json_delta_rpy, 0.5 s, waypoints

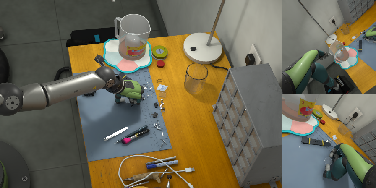R 694 1 738, 0 0 -100, 94 33 0, 15, tips 17 25 107, 17 66 108, 6 43 75, -10 40 66, -21 39 60. L 575 279 980, 0 0 -100, -100 -3 0, 96, tips 15 12 123, 21 -106 124, 4 -106 125, -13 -107 122, -28 -104 102. Camera 565 -1006 2131, 10 59 -80, 99 -5 9

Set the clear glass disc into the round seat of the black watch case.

{"right": {"position": {"x": -1.4, "y": -0.9, "z": -3.2}, "rotation": {"roll": -0.2, "pitch": 0.3, "yaw": 0.0}, "grip": 0.00, "thumb": {"thumb_x": 0.0, "thumb_y": 2.5, "thumb_z": -1.1}, "index": {"index_x": 1.0, "index_y": -3.6, "index_z": -1.5}, "middle": {"middle_x": 0.0, "middle_y": 0.1, "middle_z": -4.9}, "ring": {"ring_x": 0.0, "ring_y": -0.1, "ring_z": -4.8}, "little": {"little_x": -0.2, "little_y": 0.1, "little_z": -4.3}}, "left": {"position": {"x": 0.1, "y": 0.1, "z": -0.2}}}
